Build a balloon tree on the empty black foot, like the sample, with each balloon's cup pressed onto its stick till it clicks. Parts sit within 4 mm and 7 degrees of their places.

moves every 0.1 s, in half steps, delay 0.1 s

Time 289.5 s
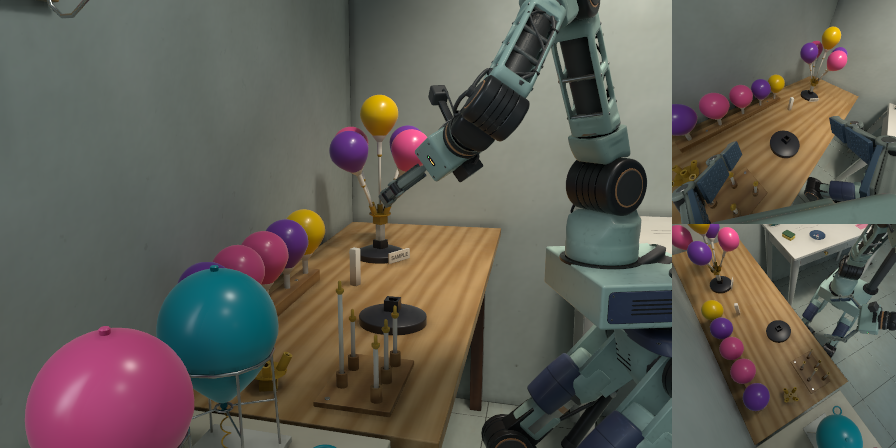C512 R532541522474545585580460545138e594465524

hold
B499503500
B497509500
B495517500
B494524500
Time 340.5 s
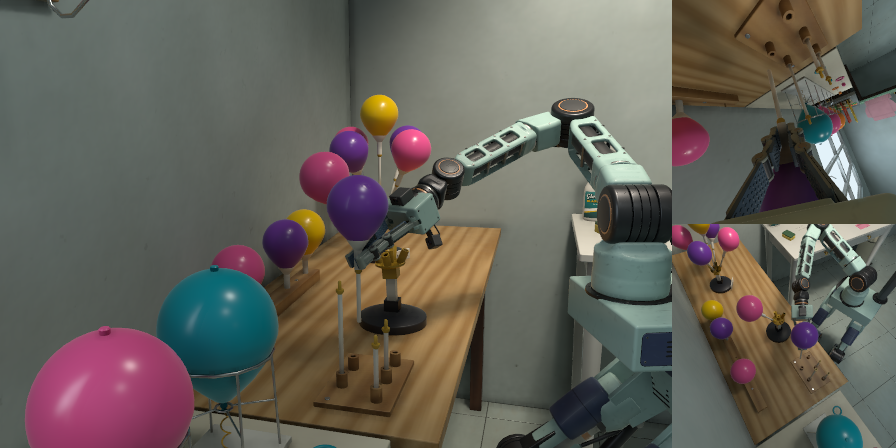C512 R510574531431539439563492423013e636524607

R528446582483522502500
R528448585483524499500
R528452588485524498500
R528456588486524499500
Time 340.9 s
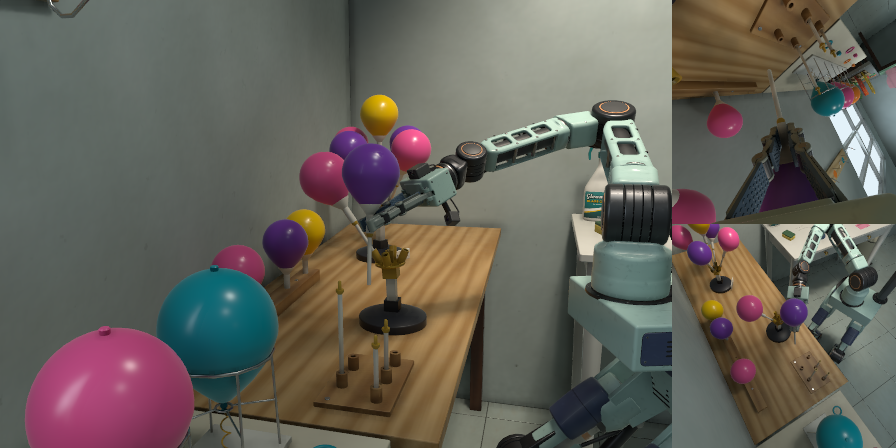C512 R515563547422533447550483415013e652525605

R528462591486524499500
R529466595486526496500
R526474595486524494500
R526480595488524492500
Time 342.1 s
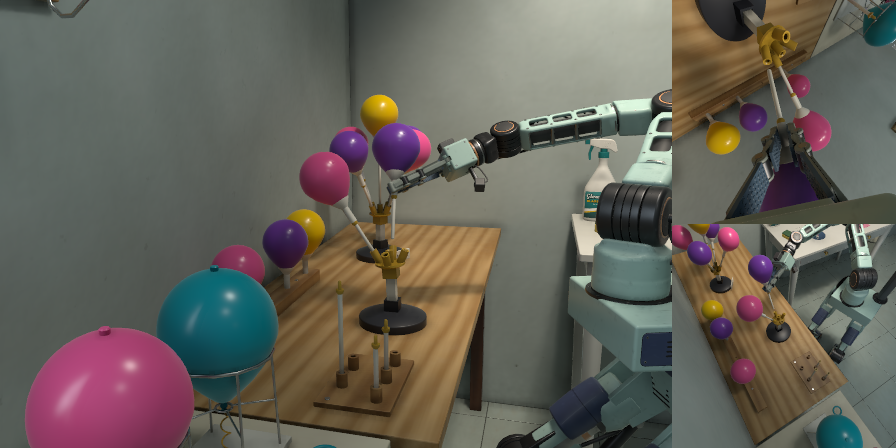C512 R532558603408535482500455411013e679520590

hold
hold
hold
R499500496
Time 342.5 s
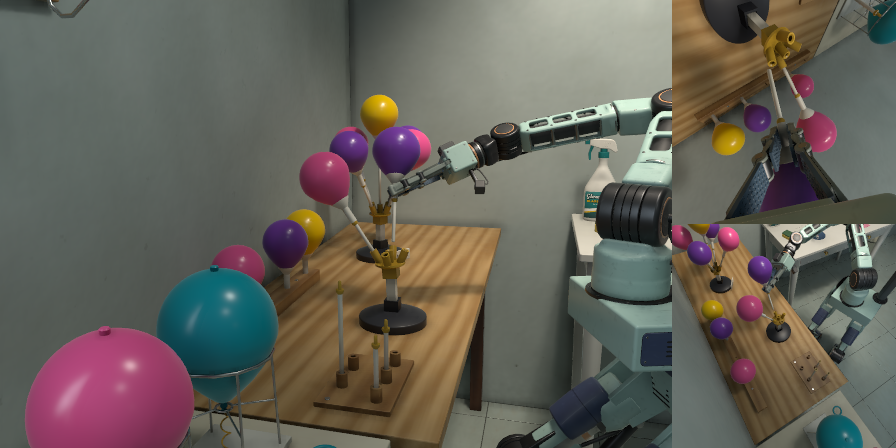C512 R532559603408536483499455411013e678519589

R498502491
R498502489
R498502489499500499500
R498504491
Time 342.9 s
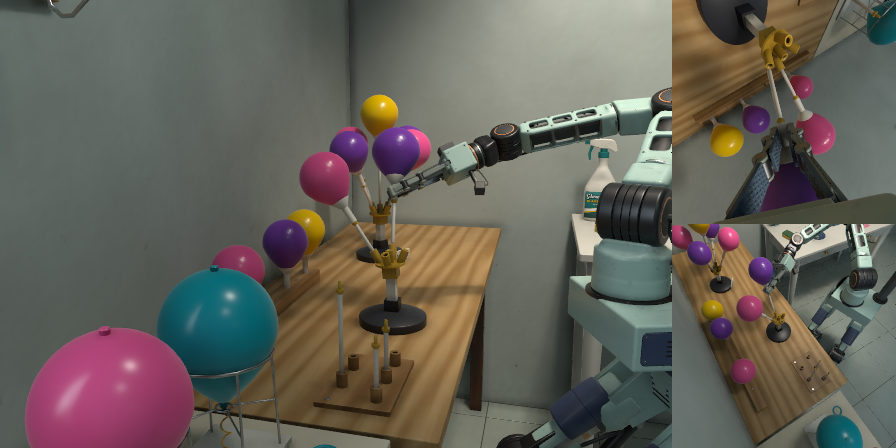C512 R531560601408536483499454411013e678518589

R499506493
R499508496
R499510496
R500510494
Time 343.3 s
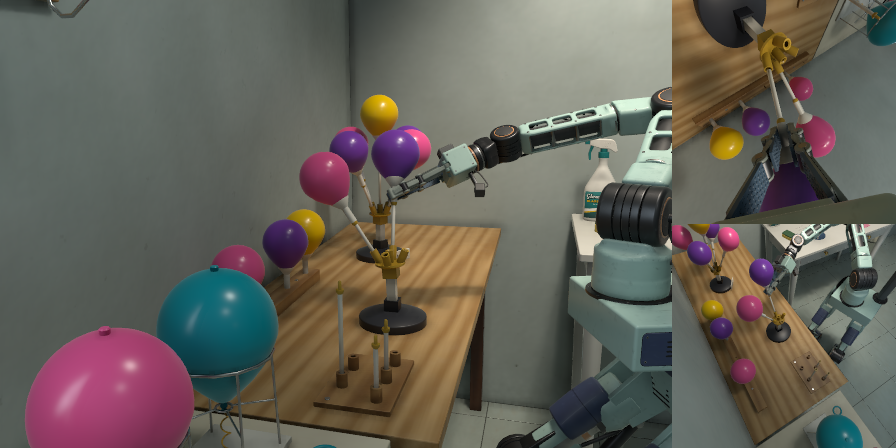C512 R531561600408536483499454411013e678519589

R500510494
R499508496
R499508496
R500508497
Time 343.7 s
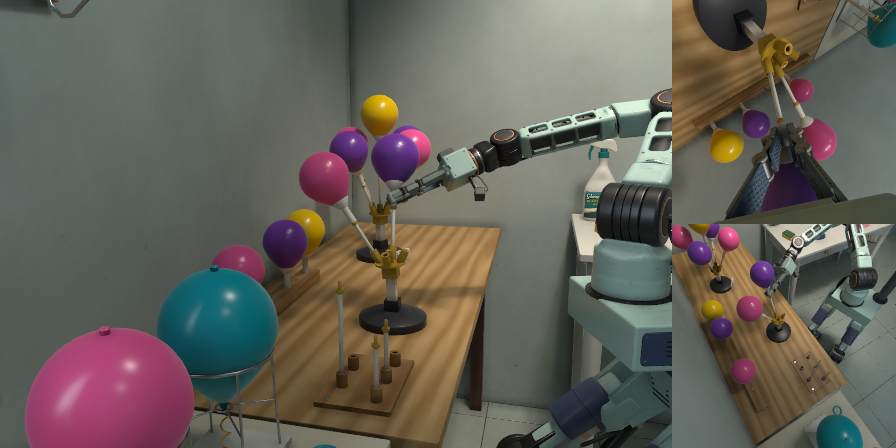C512 R531563599409536483499454411013e678520590

R500510497
R499510496
R499510493
R500508494
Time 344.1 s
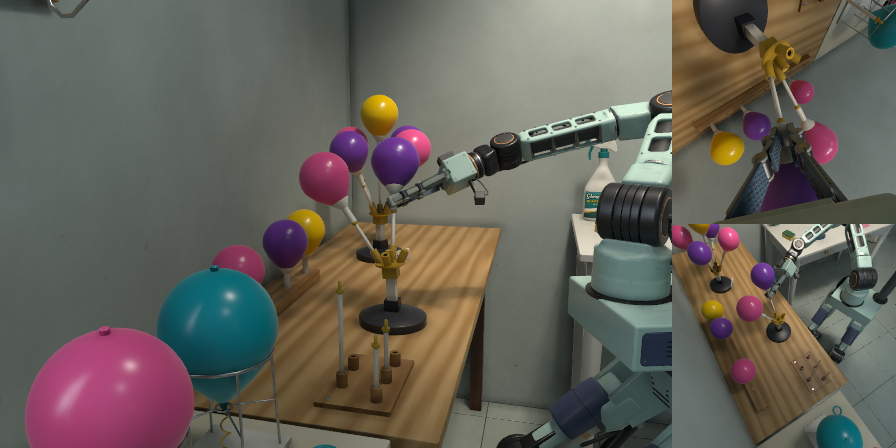C512 R531565598408536483499454411013e678521590

R499508496
R499506499
R499504499
hold
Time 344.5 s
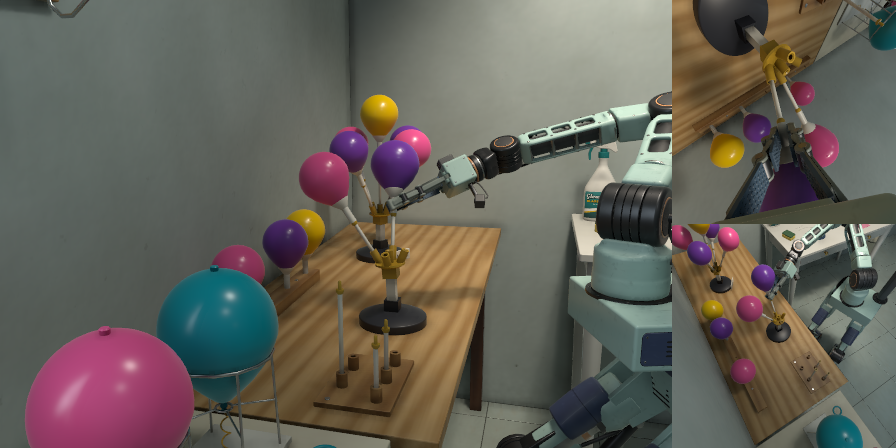C512 R531567597408536483499454411013e678521591

hold
hold
R500500500500500500526
hold
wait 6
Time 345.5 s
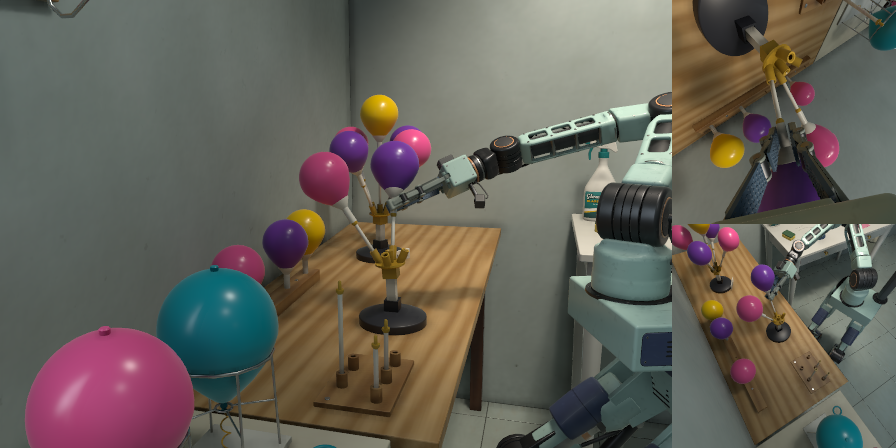C512 R531567597408536483499454411029e678521591

hold
hold
R514496504
R538486506
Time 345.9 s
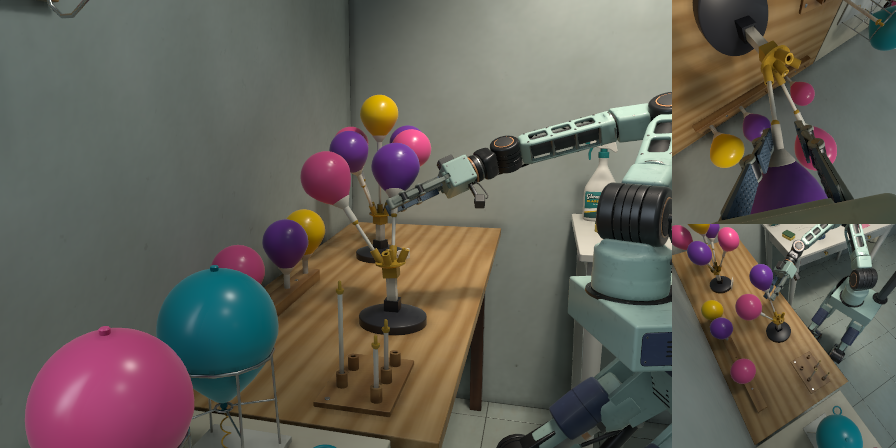C512 R531567597408536483499454411039e679521590

R554490518503500500500
R555512534507500499500
R536542551510500496500
R508568560514500495500
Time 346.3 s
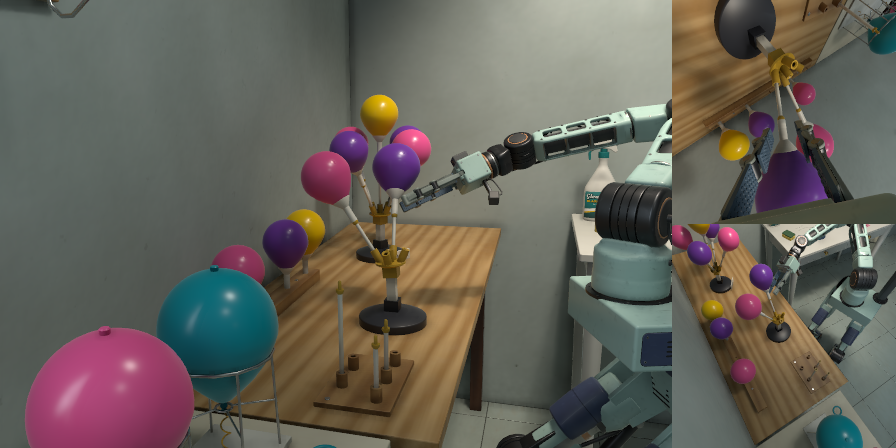C512 R542567603409537484498457410039e686524586

R480578561516502494500
R463574563516502494500
R449566565516502494500
R439556566516504494500
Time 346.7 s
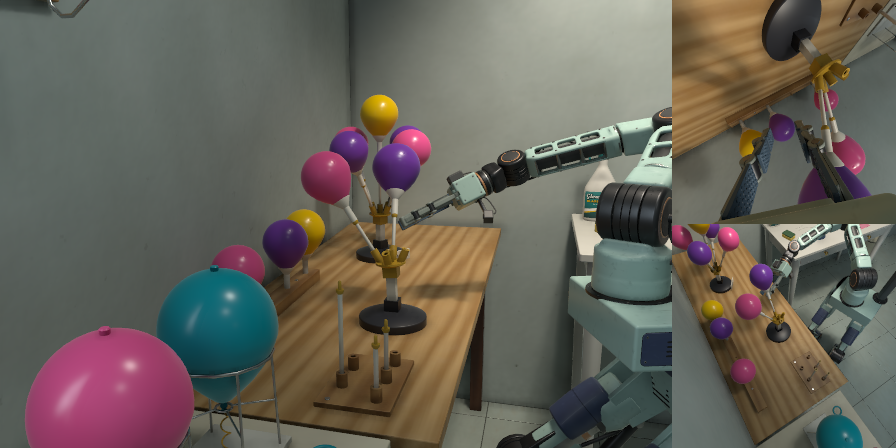C512 R537583616410542489497468405039e677530596

R430546566516504494500
R424540566516504494500
R422536563516504494500
R419532560516504494500
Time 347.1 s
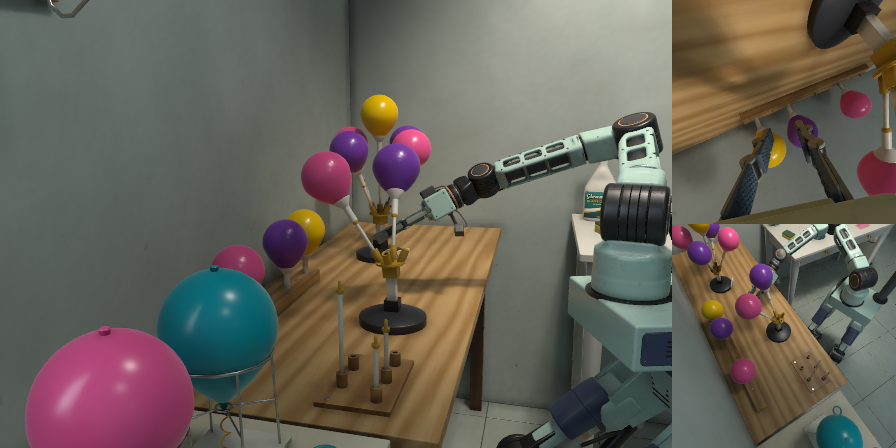C512 R523593629412546494494477403039e663532604

R415534558517502495500
R415536555516502497500
R415538550514504495500
R414540540514504495500
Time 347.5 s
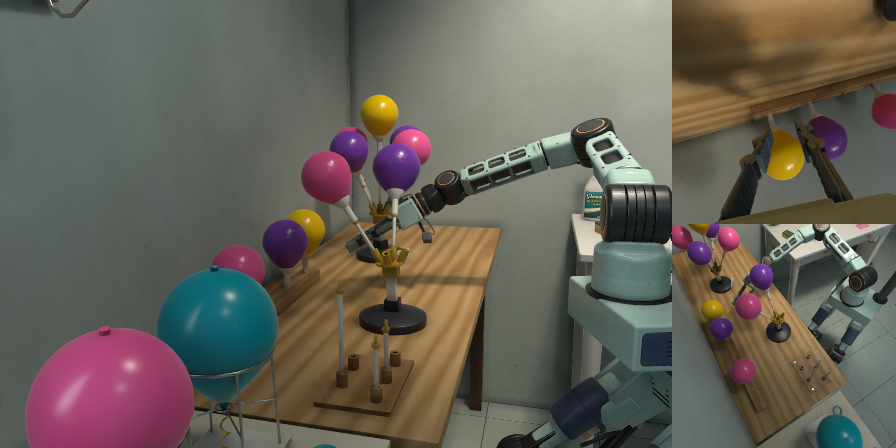C512 R504602643414551501493490401039e638537612

R419536530513504496500
R435532518511504498500
R456522511
R480508505
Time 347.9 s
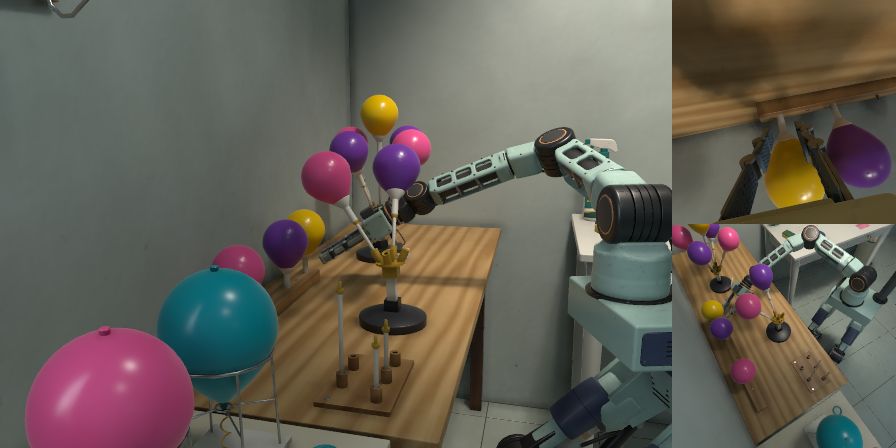C512 R489610649415553506492498400039e624541613

R496500501
hold
R500500500501500499500
hold
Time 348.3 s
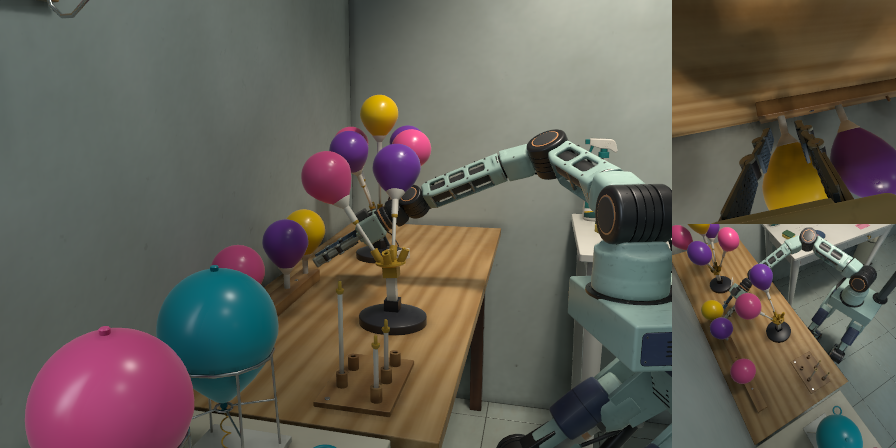C512 R487611649415553507491499400039e621541612

hold
R483508502
R466516507
R460522506
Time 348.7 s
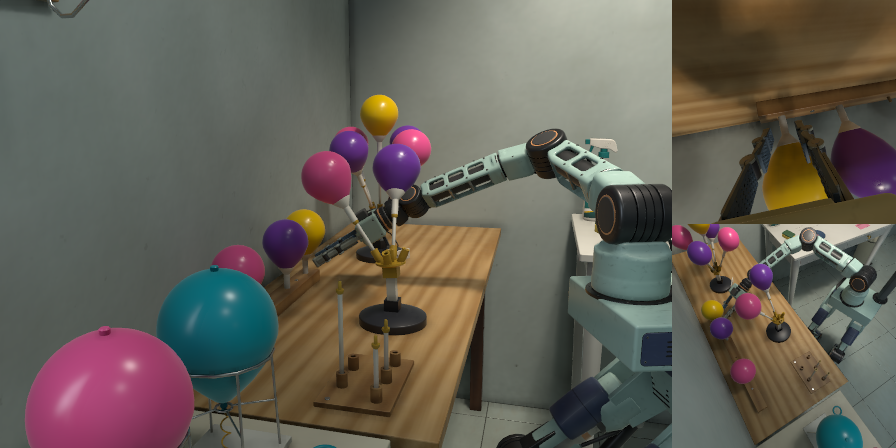C512 R486611650415553508491500400039e620542612

R467518505
R473516503
R477514502
R487508501
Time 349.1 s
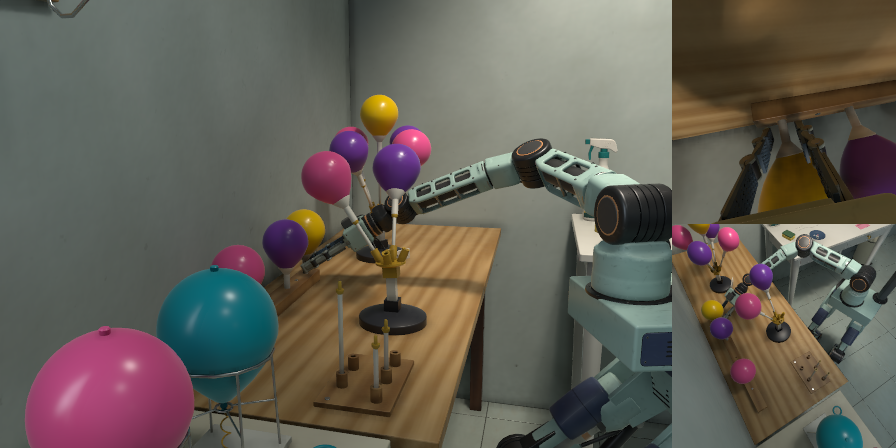C512 R477616651416553507491500400039e611548612

hold
hold
hold
hold
R501500501500500500460
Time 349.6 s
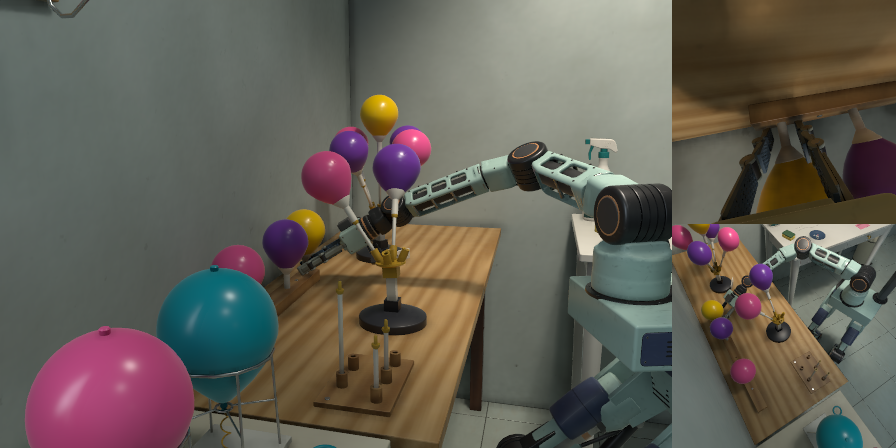C512 R476617651416553507491500400039e610548612

hold
R500500500
hold
hold
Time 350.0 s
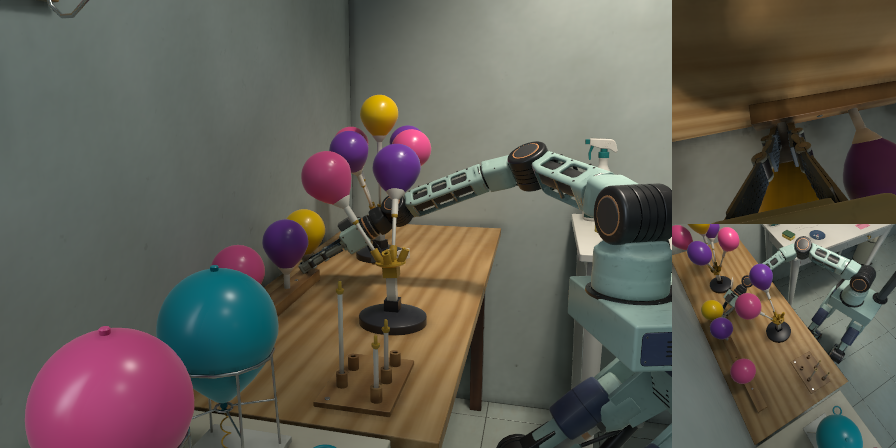C512 R476617651416553507491500400014e610548612

hold
R500494500
R500472500
R504446499499500501500
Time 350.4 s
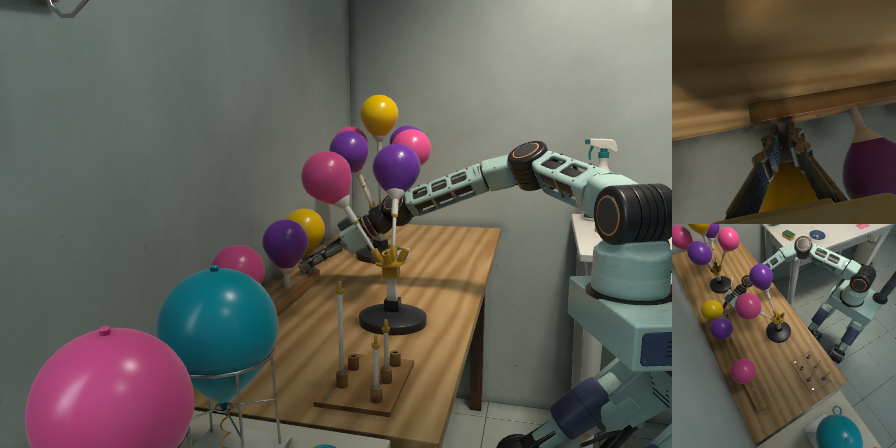C512 R476616651416553507491500400013e610548612

R512422492499496501500
R519408485500490503500
R526400481500488503500
R529400482498488504500
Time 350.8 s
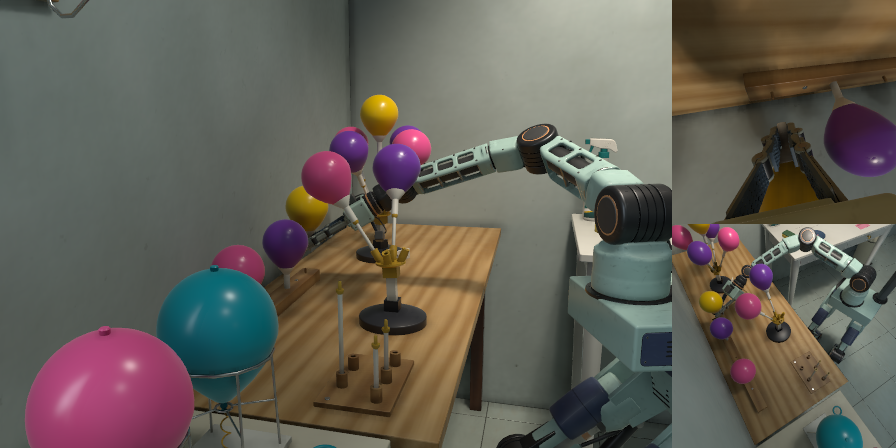C512 R480596648414552503496500400013e617536610

R529398479498488504500
R528398480500488503500
R529398479501488504500
R529402482498488504500
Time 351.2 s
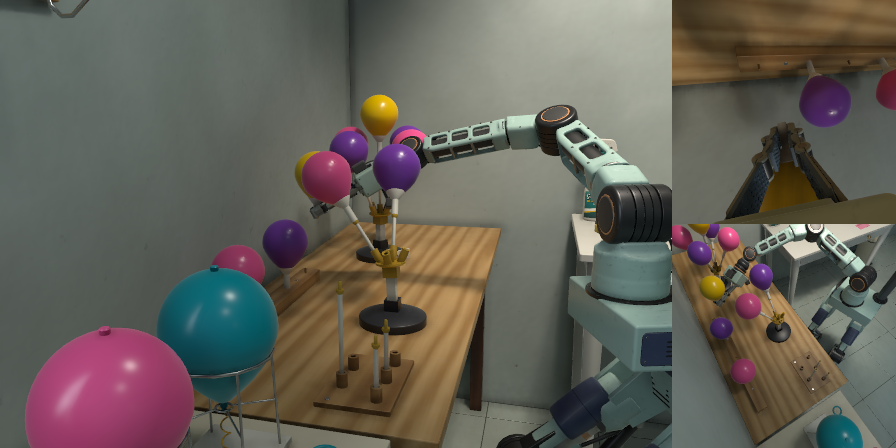C512 R487573644413549496504500400013e625526608

R531398480498488504500
R529400479498488504500
R530400476498488504500
R530400473500486503500
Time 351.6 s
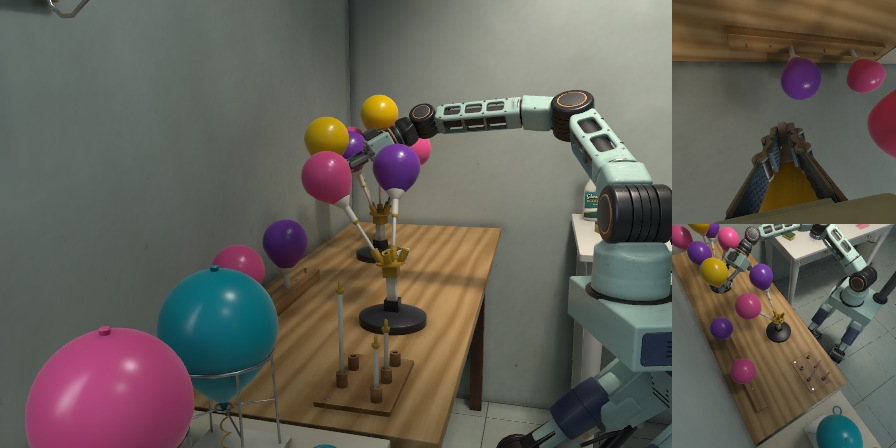C512 R493551639412547488513499401013e631518605

R530404465500486503500
R529408455500488503500
R527418443498488504500
R525428429498488504500
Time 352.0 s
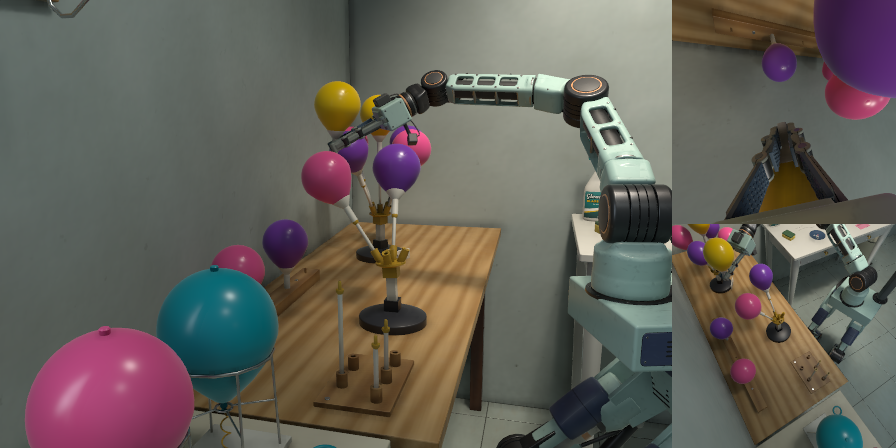C512 R500531630413545480522500402013e636510600

R523444415499486501500
R519458402499486501500
R512478397499486501500
R508494396499486501500
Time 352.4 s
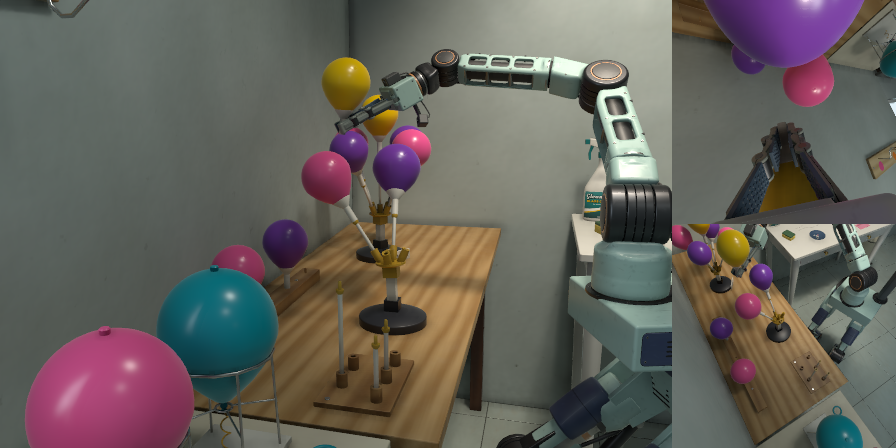C512 R504522609415544472531500405013e643503594

R504508394500486500500
R502518395500486500500
R501526397500486500500
R499534398499486499500
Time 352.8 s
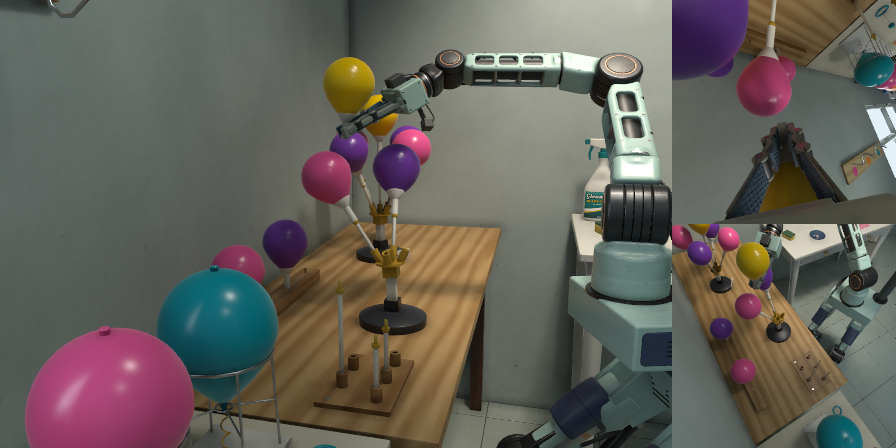C512 R504524589417544465539500408013e647501592

R495540399499486499500
R495544402500486500500
R494546403501486499500
R493548406500486497500
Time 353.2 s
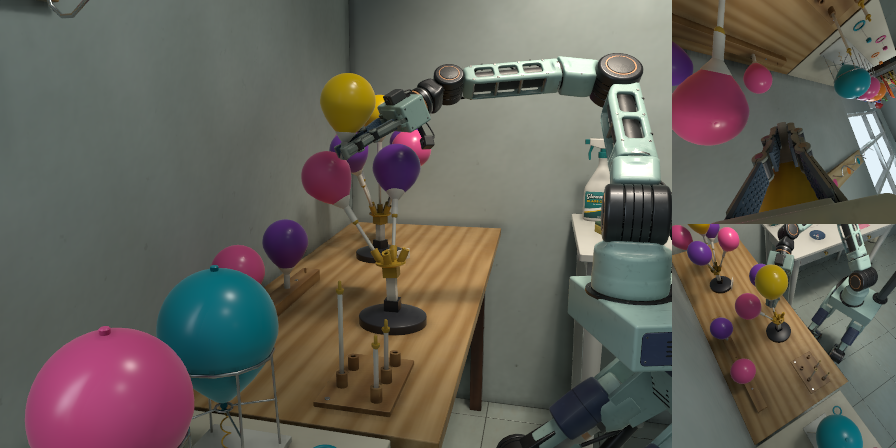C512 R503534565422544456549500413013e645501592

R492550405500486497500
R495550405501486499500
R495548405503486497500
R493550406502486496500
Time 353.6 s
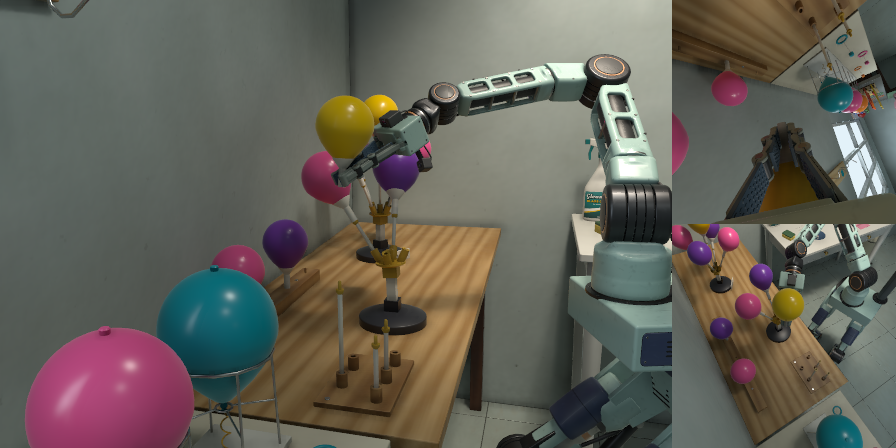C512 R501545544427546449558500418013e638502593

R493550406502486496500
R493550406503486497500
R495552405503486497500
R495552405504486496500
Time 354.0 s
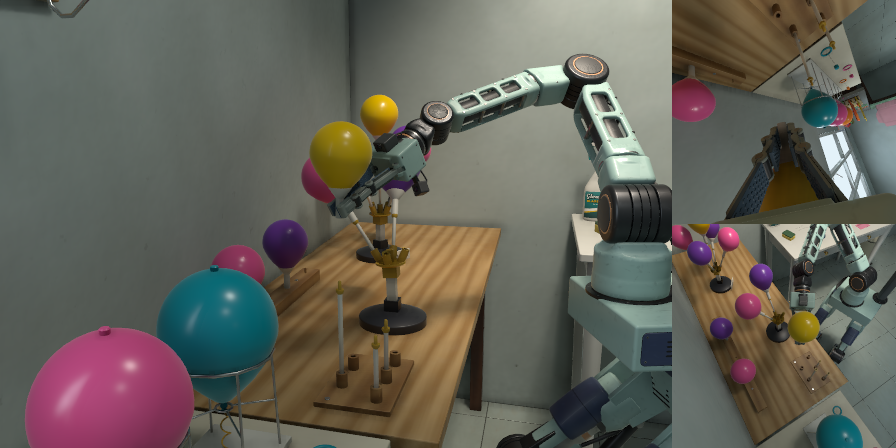C512 R500555526434548443565499424013e629501594

R493550412504486496500
R493550415503486497500
R495546432503490497500
R497538446503492497500
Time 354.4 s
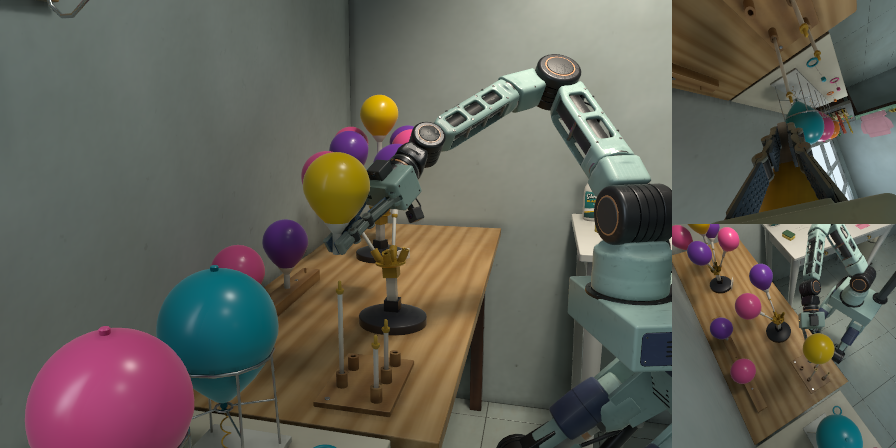C512 R498567505442551437573499432013e610501591

R499522469
hold
hold
hold
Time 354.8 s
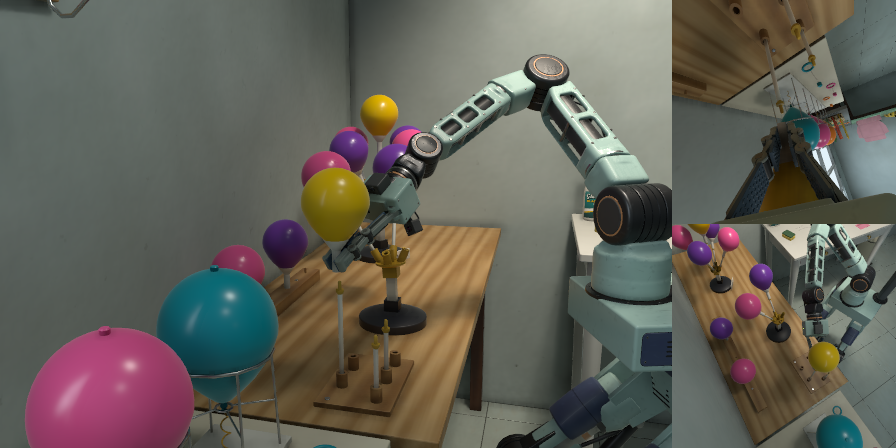C512 R498570501443552437574500433013e607501590

R500500500
R501504499
R503508497
R504510496
R506510497
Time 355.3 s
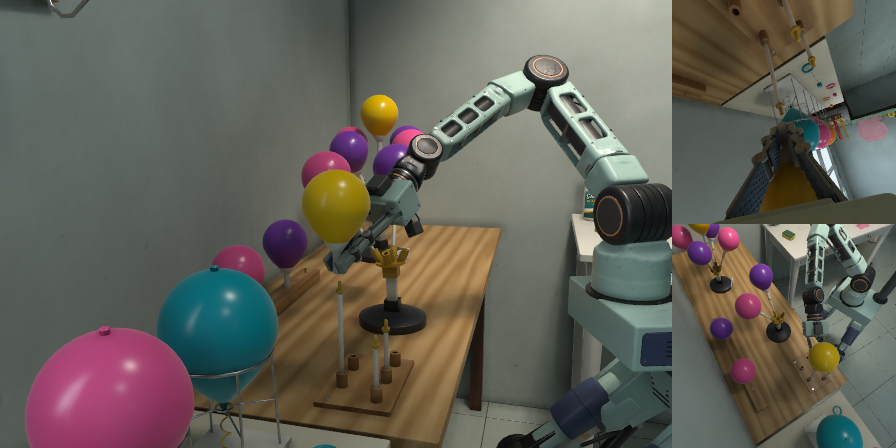C512 R499571501443552437574500433013e606502590

R504510499
R500512500
R499512499
R500512500
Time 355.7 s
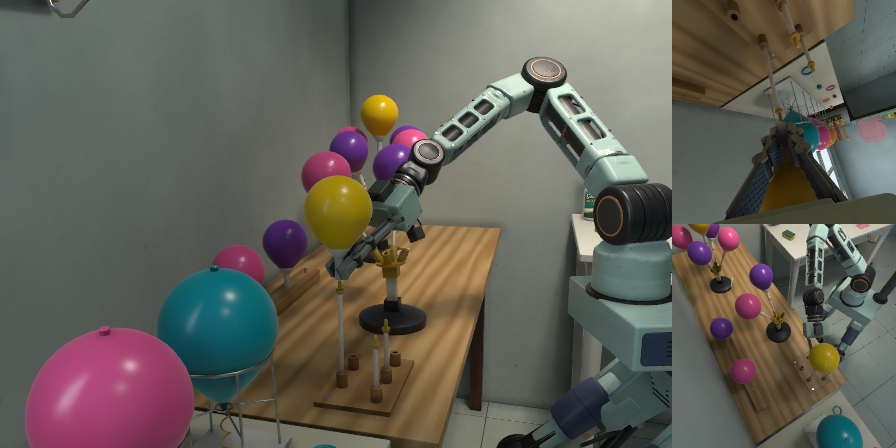C512 R499574500443552437574499433013e605503590

R501510501
R500510500
R500510500
R500510500
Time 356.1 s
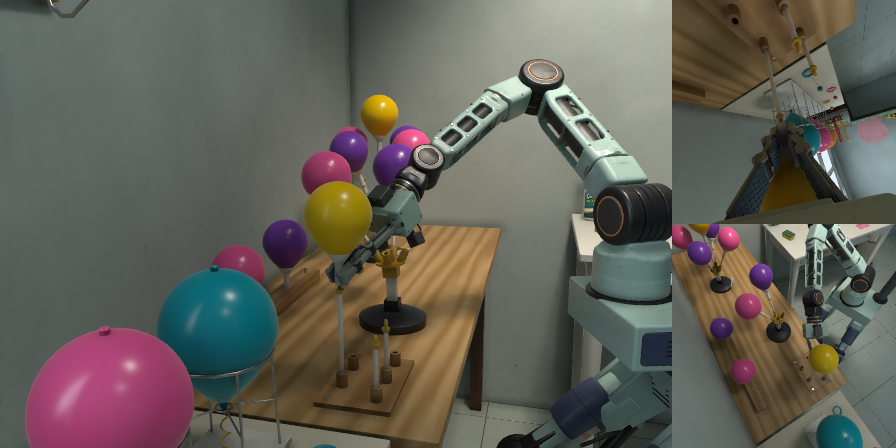C512 R499576501443552437574499433013e605504591

R500512500
R500512500
R500510500
R500516500
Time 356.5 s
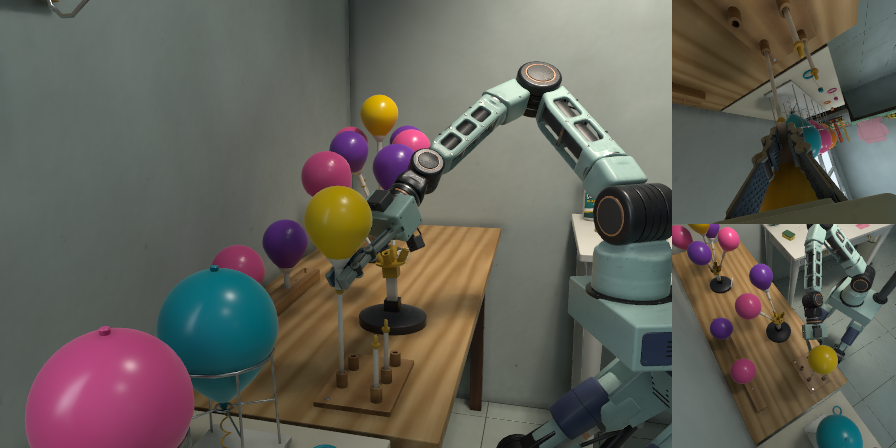C512 R499578501443552437574500433013e604505591

R501520499
R501522499
R500526497
R501532499
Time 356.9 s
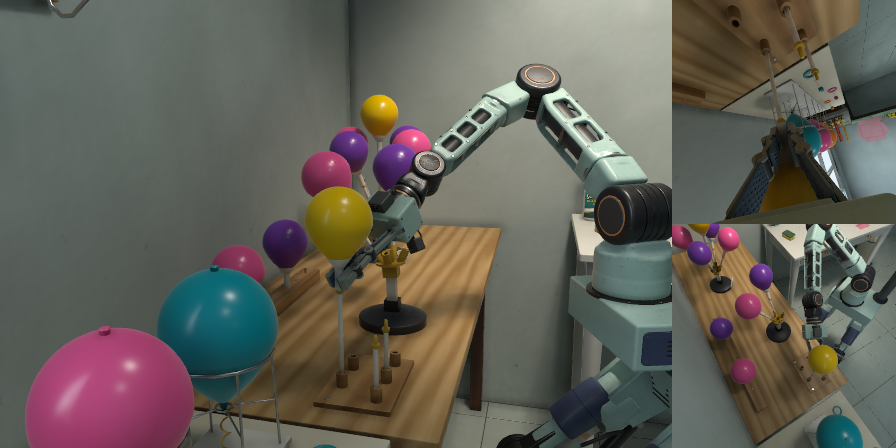C512 R499578501442551436574500433013e604506592

R501534499
hold
R496504498500500500500
R499504499503500497500
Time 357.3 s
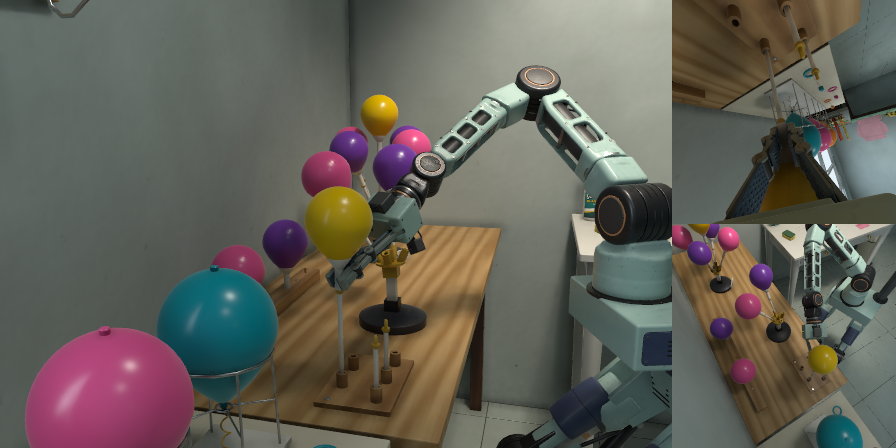C512 R499578501442550436574500433013e604507593

hold
hold
hold
hold
R500500500501498499500
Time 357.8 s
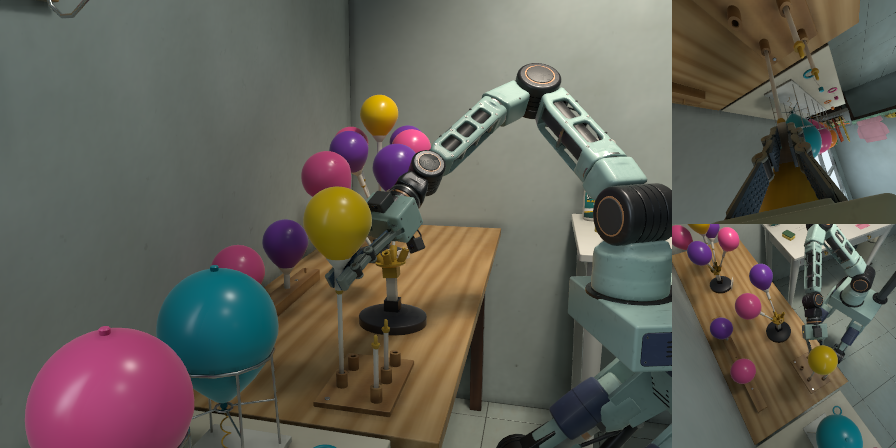C512 R499578501442551436574500433013e604505592

R501476499503498497500
R503444503501500499500
R506424522500506500500
R508418547497510500500
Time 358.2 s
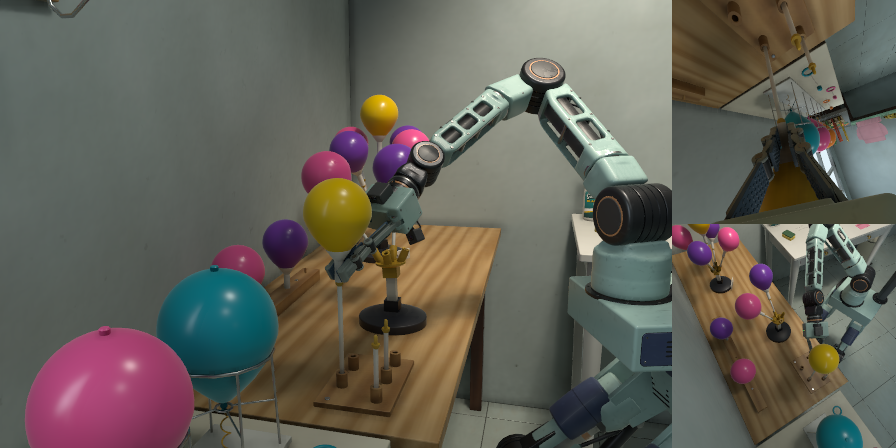C512 R499570501443553437574500433013e610499589

R514422569496512501500
R516432583493514501500
R518440592493516501500
R519446593493516501500
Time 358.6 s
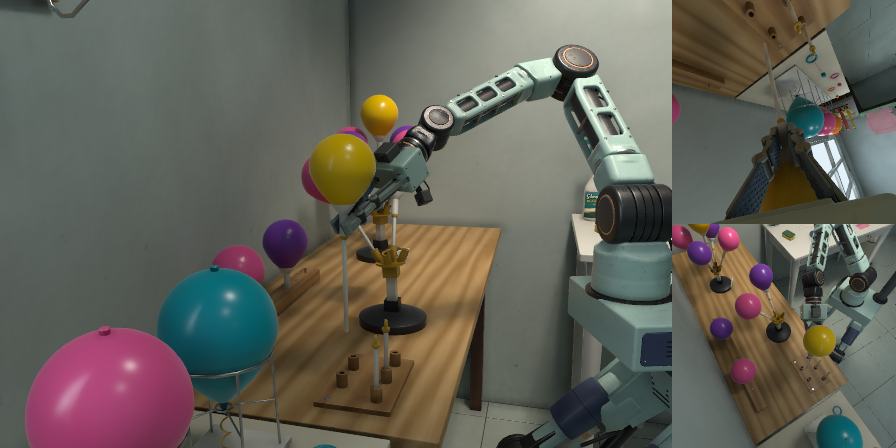C512 R503554517436551442567498425013e628497590

R522450596494518503500
R522452599496518501500
R523456600497518500500
R525460599496520498500
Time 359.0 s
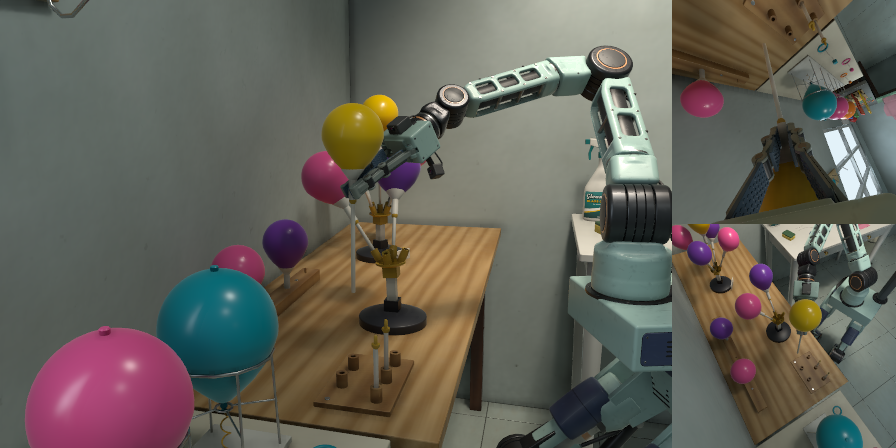C512 R508543538429548449556496417013e645498589

R529464601496522498500
R532468601497522497500
R532472601499522496500e548486467
R532478601499524493500
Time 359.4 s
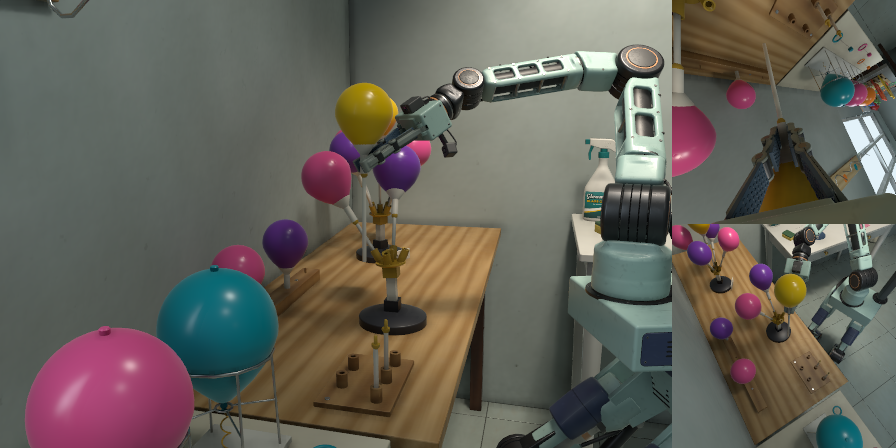C512 R513536557423548459544493410013e655498585

R533482599499524490500
R533492597499522490500
R527512575500520492500
R519528550500516494500
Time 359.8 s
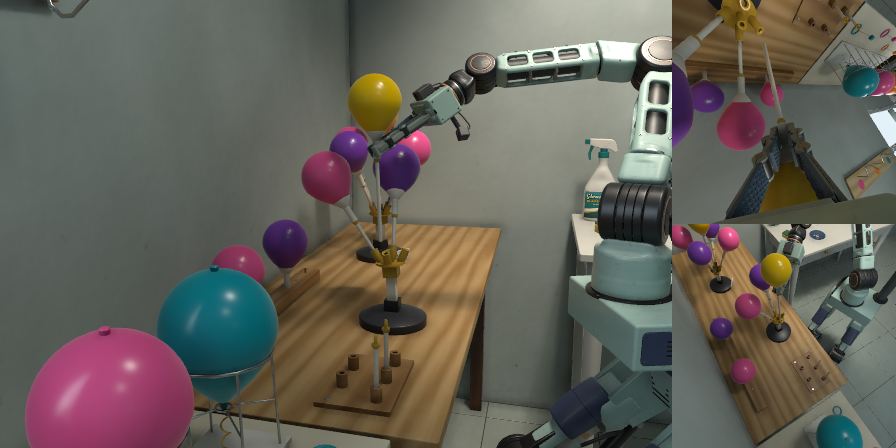C512 R521532579420553472527490404013e662494578

R509524525502510496500
R504510507500504497500
hold
hold
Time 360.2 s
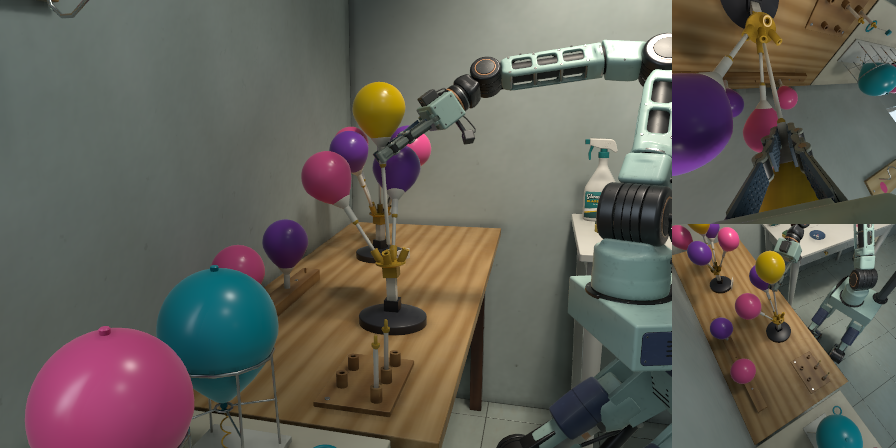C512 R524536585420555478519489402013e664493576

hold
hold
R499502496
R499506493503500500500
R500508492506500500500
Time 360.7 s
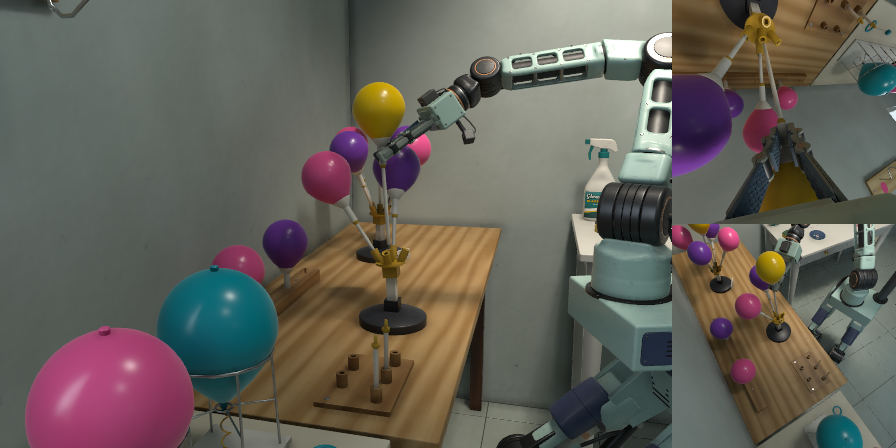C512 R524537585420555478519489402013e664493576

R502510493
R499510496
R499510499
R501510499
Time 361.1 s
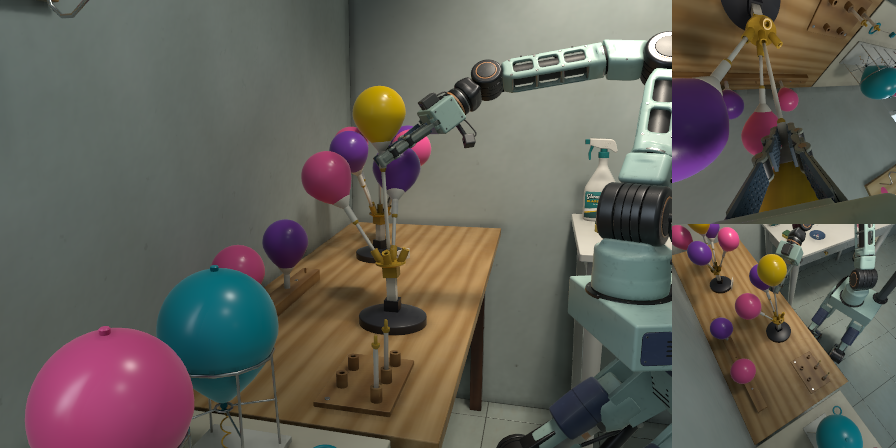C512 R524539584420556479519491402013e664492575

R501510499
R500510500
R500510500
R500510500
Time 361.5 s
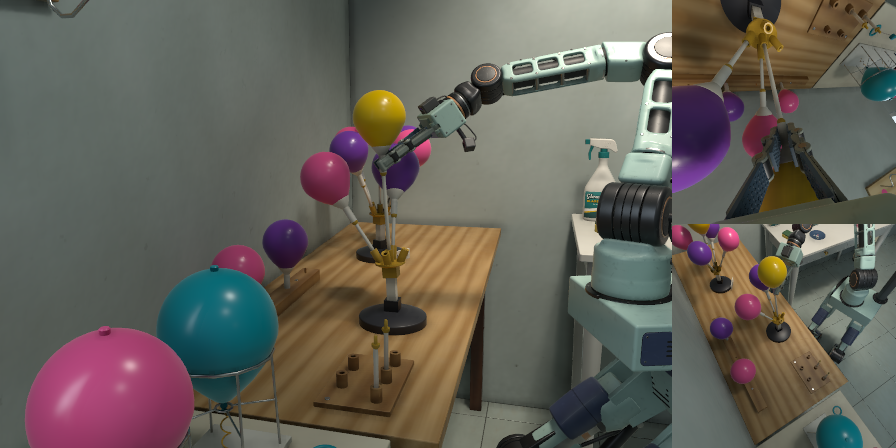C512 R524541583420556479519491402013e664493576

R501510499
R500510500
R500508500
R501510499
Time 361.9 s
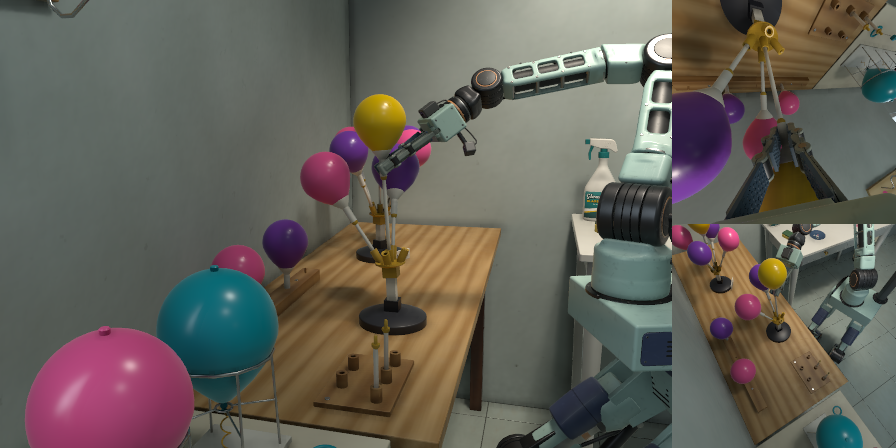C512 R524543583420556479519491402013e664494576

R501510499
R500510500
R500506500
hold
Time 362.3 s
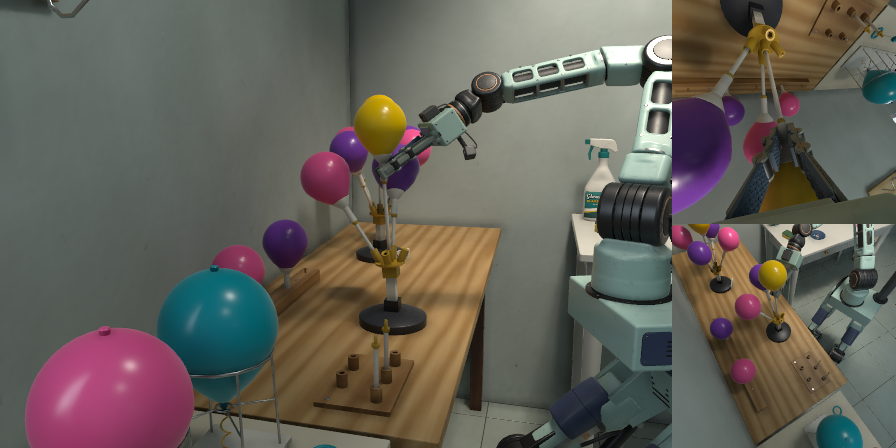C512 R524545583420556479519491402013e665494577

R500500500
hold
R500500500500500500526
hold
hold
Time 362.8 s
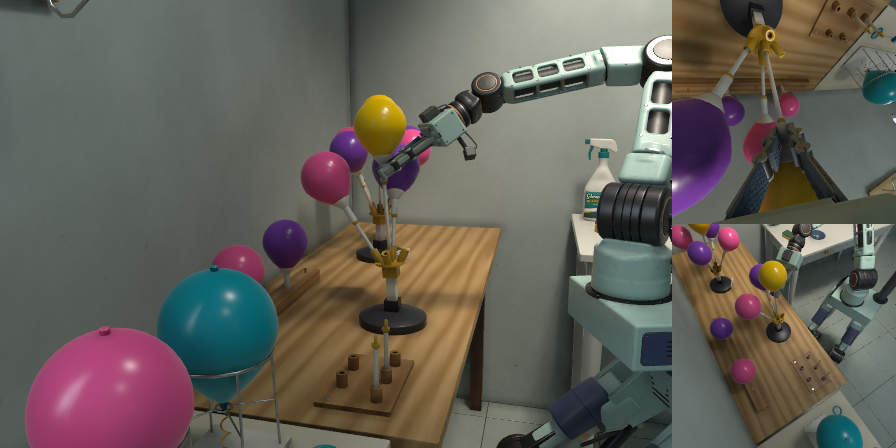C512 R524545583420556479519491402021e665494577

hold
hold
R515490505
R538476509
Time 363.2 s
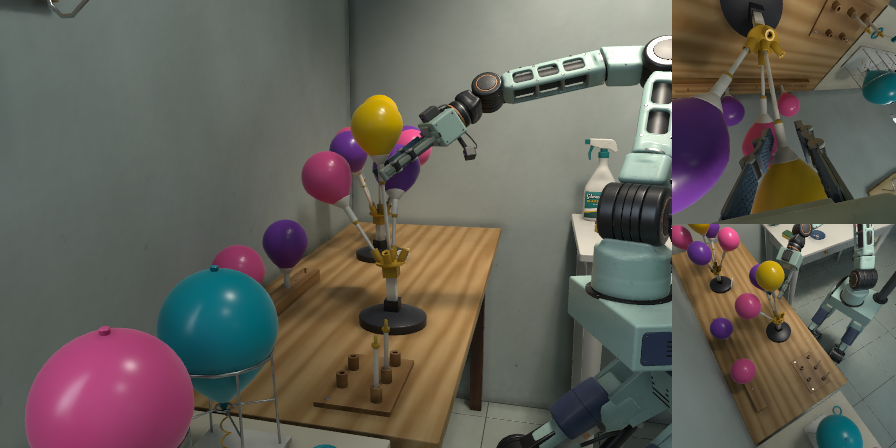C512 R524545583420556479519491402039e666494576

R547478492
R541496468
R518524443501500499500
R489548429500502497500
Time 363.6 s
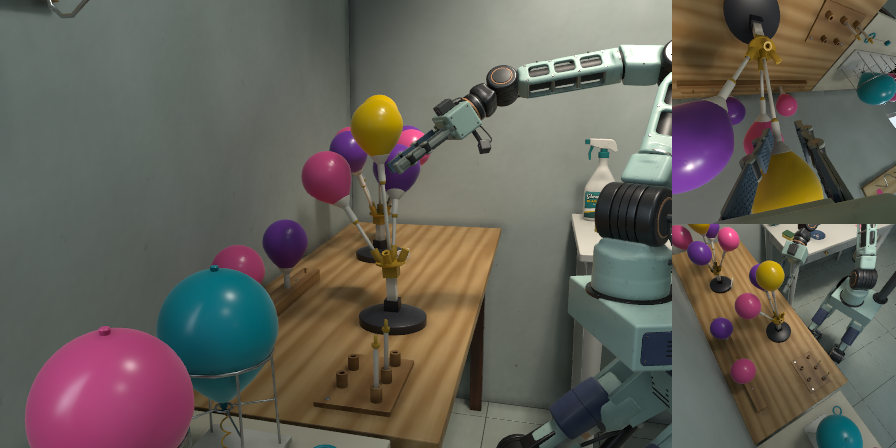C512 R533542581420556480519492402039e673495571

R464566430500502497500
R448572442502502496500
R438572459502502496500
R431574465502504496500
